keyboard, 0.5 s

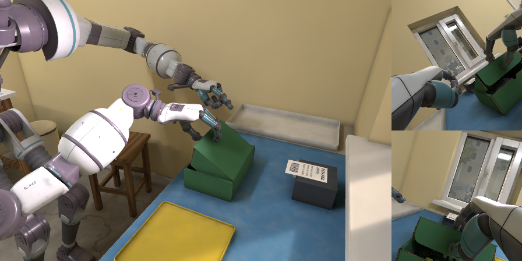R 45 417 757, 59 81 7, 76 -52 -38, 34, tips 21 29 153, 30 84 154, 7 85 154. L 100 430 980, 46 77 -44, -55 64 55, 0, tips 45 -96 117, 40 -136 150, 7 -50 80. Base. Camera 554, 0 46 89, 100 -1 0

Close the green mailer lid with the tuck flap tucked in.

R> a11 f23 w6 k3 e1 l1 x15 thumb 0 3 -1 index 0 -2 -1 middle -1 -1 0
